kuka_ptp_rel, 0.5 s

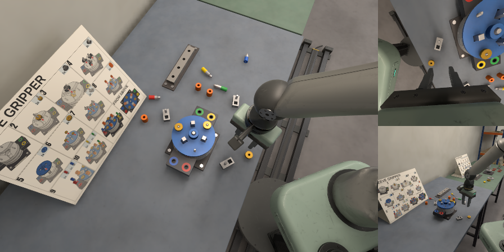R joints -64 9 -22 133 5 38 100, 293 240 112, 1 0 -100, 88 48 1, 38. Torso joints 523. Base. Camera 155 464 686, 37 -14 -92, -34 -94 1

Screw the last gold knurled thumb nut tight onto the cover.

PTP_REL {A1 7.39, A2 3.47, A3 7.64, A4 8.34, A5 1.83, A6 -11.95, A7 -40.14}
GRIP(41.5)
